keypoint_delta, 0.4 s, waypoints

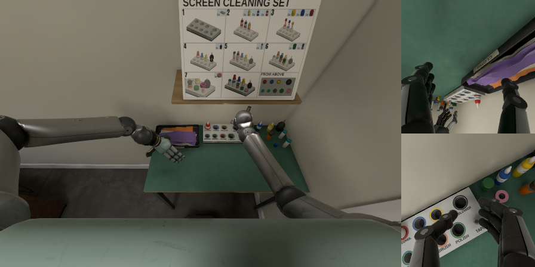R 247 678 539, 23 84 49, 91 0 -42, 39, tips 0 -29 145, 23 28 147, 0 28 147, -23 27 146. L -148 690 389, 39 89 23, -52 1 85, 126, tips 0 75 145, 23 -74 147, 0 -74 147, -23 -74 147. Base. Head 0 54. Camera 784, 0 81 58, 100 0 0

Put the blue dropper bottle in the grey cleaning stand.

R610505554544504489526502448t500500500i500499500m500500500r500500500 L500500500t500500500i500500500m500501500r500500500 B500500500
